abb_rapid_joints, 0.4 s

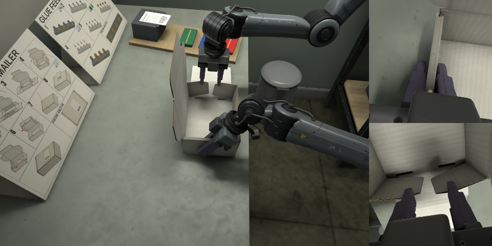R joints 30 -10 2 73 -44 -105 -38, 577 -125 83, 3 -1 -100, 99 -12 3, 47. L joints 21 14 -38 85 0 -65 30, 616 122 37, 59 4 -80, -12 -98 -13, 17. Torso joints 508. Base. Camera 688 630 791, -2 -63 -78, -100 3 0
T_ROB_R: MoveAbsJ [29.8,-10.3,2.3,73.0,-43.6,-105.3,-37.7], vmax, fine, tool0;
T_ROB_R: g_MoveTo 47.1;
T_ROB_L: MoveAbsJ [21.4,14.3,-37.7,84.7,-0.4,-65.5,30.3], vmax, fine, tool0;
T_ROB_L: g_MoveTo 16.8;
Set_torso [508.0];
Set_base [0.0,0.0,0.0];

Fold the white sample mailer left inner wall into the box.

T_ROB_R: MoveAbsJ [30.2,-9.8,1.0,69.9,-42.9,-103.7,-37.0], vmax, fine, tool0;
T_ROB_R: g_MoveTo 34.1;
T_ROB_L: MoveAbsJ [22.5,15.9,-41.6,84.9,2.8,-66.4,30.5], vmax, fine, tool0;
T_ROB_L: g_MoveTo 32.5;
Set_torso [507.1];
Set_base [-0.1,-0.1,0.0];
